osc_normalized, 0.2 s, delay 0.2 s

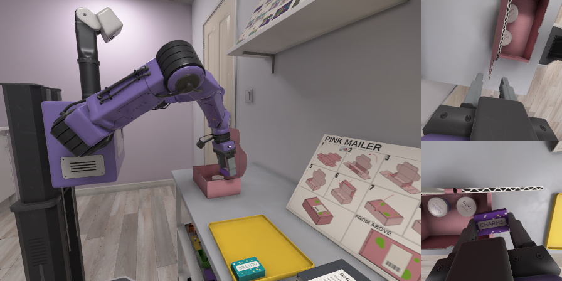R 526 -100 113, 20 2 -98, 14 -99 0, 61. L 583 167 231, 0 -14 -99, -100 0 0, 35. Base. Camera 212 -817 362, 32 93 -16, 95 -32 0

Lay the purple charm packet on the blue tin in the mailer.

[0.012, 0.166, 0.004, 0.000, 0.000, 0.000, -0.17, 0.000, 0.000, 0.000, 0.000, 0.000, 0.000, 0.25, 0.000, 0.000, 0.000]
